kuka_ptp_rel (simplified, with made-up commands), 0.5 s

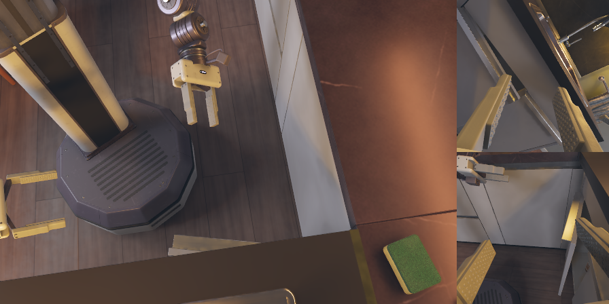R joints 21 65 -85 104 7 23 -157, 339 -156 937, 34 87 -35, 94 -30 17, 104. L joints -12 44 -58 92 37 20 -104, 377 185 895, 86 -49 -15, -28 -69 67, 52. Torso joints 901. Camera 746 -2 1759, -30 20 -93, 62 78 -3

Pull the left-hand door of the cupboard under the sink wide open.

R: PTP_REL {A1 0.01, A2 0.03, A3 0.01, A4 0.08, A5 -0.01, A6 -0.05, A7 0.01}
L: PTP_REL {A1 1.99, A2 -14.78, A3 3.19, A4 -7.85, A5 -1.25, A6 1.86, A7 12.74}
